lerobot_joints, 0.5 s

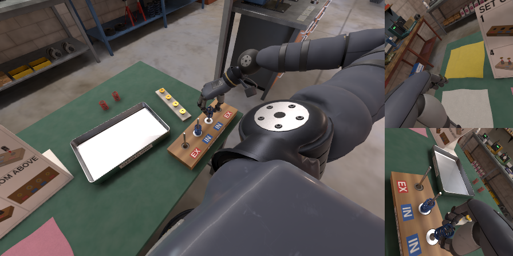R joints 64 115 -88 124 121 -38 -57, 311 -421 106, 2 0 -100, 71 71 1, 21, tips 16 27 125, 24 62 126, 6 64 125, -10 43 56, -22 42 51. L joints 75 112 -68 119 73 -68 47, 370 560 241, 0 0 -100, -82 -57 0, 96, tips 15 12 123, 21 -106 124, 4 -106 125, -13 -107 122, -28 -104 102. Torso joints 724. Base. Head -50 55. Camera 97 -55 575, 37 -44 -82, -77 -64 0
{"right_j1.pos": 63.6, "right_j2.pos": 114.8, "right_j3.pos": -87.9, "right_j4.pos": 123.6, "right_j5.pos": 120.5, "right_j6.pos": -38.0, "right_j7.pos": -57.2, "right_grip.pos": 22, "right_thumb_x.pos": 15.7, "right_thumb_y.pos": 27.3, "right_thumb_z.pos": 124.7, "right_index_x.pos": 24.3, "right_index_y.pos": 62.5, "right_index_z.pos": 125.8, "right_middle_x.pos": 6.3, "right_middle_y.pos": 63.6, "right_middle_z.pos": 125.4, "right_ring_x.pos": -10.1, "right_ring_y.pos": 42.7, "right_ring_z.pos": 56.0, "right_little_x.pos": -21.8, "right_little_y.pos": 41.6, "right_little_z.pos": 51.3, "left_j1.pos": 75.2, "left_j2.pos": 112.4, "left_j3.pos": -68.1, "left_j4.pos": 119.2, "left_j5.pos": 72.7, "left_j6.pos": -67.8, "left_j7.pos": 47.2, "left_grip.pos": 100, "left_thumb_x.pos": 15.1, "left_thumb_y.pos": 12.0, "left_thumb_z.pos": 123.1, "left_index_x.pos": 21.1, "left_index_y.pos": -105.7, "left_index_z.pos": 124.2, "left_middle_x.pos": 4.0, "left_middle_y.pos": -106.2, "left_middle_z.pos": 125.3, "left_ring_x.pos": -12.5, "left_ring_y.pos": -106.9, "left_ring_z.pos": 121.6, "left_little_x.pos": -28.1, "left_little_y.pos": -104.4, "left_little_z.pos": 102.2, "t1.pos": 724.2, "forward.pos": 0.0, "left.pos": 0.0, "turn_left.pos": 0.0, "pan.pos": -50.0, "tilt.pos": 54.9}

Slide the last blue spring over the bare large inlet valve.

{"right_j1.pos": 62.9, "right_j2.pos": 113.0, "right_j3.pos": -91.5, "right_j4.pos": 122.6, "right_j5.pos": 120.1, "right_j6.pos": -34.4, "right_j7.pos": -59.3, "right_grip.pos": 6, "right_thumb_x.pos": 16.9, "right_thumb_y.pos": 37.3, "right_thumb_z.pos": 122.6, "right_index_x.pos": 22.7, "right_index_y.pos": 55.0, "right_index_z.pos": 123.5, "right_middle_x.pos": 6.3, "right_middle_y.pos": 61.5, "right_middle_z.pos": 124.8, "right_ring_x.pos": -10.6, "right_ring_y.pos": 42.2, "right_ring_z.pos": 56.3, "right_little_x.pos": -21.0, "right_little_y.pos": 41.3, "right_little_z.pos": 51.3, "left_j1.pos": 75.2, "left_j2.pos": 112.4, "left_j3.pos": -68.1, "left_j4.pos": 119.2, "left_j5.pos": 72.7, "left_j6.pos": -67.8, "left_j7.pos": 47.2, "left_grip.pos": 100, "left_thumb_x.pos": 15.1, "left_thumb_y.pos": 12.0, "left_thumb_z.pos": 123.1, "left_index_x.pos": 21.1, "left_index_y.pos": -105.7, "left_index_z.pos": 124.2, "left_middle_x.pos": 4.0, "left_middle_y.pos": -106.2, "left_middle_z.pos": 125.3, "left_ring_x.pos": -12.5, "left_ring_y.pos": -106.9, "left_ring_z.pos": 121.6, "left_little_x.pos": -28.1, "left_little_y.pos": -104.4, "left_little_z.pos": 102.2, "t1.pos": 724.2, "forward.pos": 0.0, "left.pos": -0.1, "turn_left.pos": 0.0, "pan.pos": -49.9, "tilt.pos": 54.9}
